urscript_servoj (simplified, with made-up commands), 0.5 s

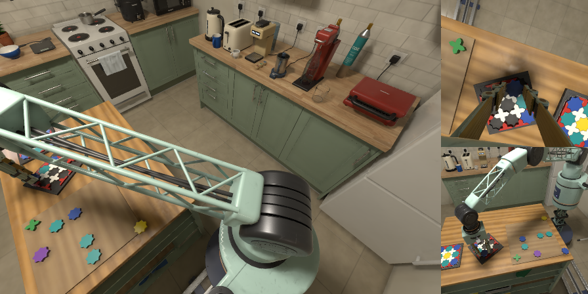R joints -33 72 45 0 64 -68, 924 576 74, -2 -1 -100, 98 19 -2, 51. Torso joints 262. Base. Camera 34 160 821, 43 -40 -81, -68 -73 0
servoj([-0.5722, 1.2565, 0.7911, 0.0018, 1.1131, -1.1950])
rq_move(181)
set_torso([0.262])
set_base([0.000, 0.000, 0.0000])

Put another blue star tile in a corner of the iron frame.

servoj([-0.5714, 1.2974, 0.7253, -0.0033, 1.1220, -1.1987])
rq_move(197)
